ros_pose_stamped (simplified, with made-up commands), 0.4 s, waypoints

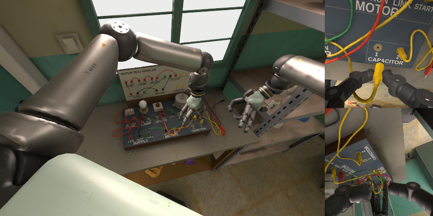R 602 -139 185, -39 54 -75, -91 -36 22, 22, tips 0 -21 129, 23 102 129, 0 19 131, -23 102 129. L 563 17 131, -10 -15 -98, 65 -76 5, 5, tips 0 11 144, 23 -78 145, 0 -12 146, -23 -78 145. Base. Head 22 50. Camera 129 28 683, 59 24 -77, 38 -93 0
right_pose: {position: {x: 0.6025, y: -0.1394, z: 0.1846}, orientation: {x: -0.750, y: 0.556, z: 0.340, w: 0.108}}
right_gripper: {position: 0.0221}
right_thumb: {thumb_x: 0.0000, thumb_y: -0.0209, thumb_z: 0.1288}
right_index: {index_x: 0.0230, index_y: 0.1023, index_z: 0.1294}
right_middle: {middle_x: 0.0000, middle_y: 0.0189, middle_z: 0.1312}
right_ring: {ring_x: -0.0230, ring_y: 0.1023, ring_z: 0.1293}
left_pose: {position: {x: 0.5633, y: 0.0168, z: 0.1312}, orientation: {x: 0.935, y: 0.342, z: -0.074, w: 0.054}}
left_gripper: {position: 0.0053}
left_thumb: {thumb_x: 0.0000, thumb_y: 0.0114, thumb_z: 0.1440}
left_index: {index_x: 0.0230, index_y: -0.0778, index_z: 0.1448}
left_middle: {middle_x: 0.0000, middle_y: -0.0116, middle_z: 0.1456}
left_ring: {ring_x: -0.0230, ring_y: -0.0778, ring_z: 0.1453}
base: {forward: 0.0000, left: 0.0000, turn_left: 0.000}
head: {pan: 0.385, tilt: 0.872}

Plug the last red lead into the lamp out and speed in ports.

right_pose: {position: {x: 0.5983, y: -0.1532, z: 0.1524}, orientation: {x: -0.689, y: 0.664, z: 0.286, w: 0.052}}
right_gripper: {position: 0.0225}
right_index: {index_x: 0.0230, index_y: 0.1020, index_z: 0.1299}
right_middle: {middle_x: 0.0000, middle_y: 0.0183, middle_z: 0.1312}
right_ring: {ring_x: -0.0230, ring_y: 0.1031, ring_z: 0.1290}
left_pose: {position: {x: 0.5640, y: 0.0169, z: 0.0965}, orientation: {x: 0.932, y: 0.348, z: -0.093, w: 0.031}}
left_gripper: {position: 0.0000}
left_thumb: {thumb_x: 0.0000, thumb_y: -0.0142, thumb_z: 0.1290}
left_index: {index_x: 0.0230, index_y: -0.0786, index_z: 0.1446}
left_middle: {middle_x: 0.0000, middle_y: 0.0269, middle_z: 0.1202}
left_ring: {ring_x: -0.0230, ring_y: -0.0777, ring_z: 0.1454}
base: {forward: -0.0001, left: 0.0000, turn_left: 0.000}
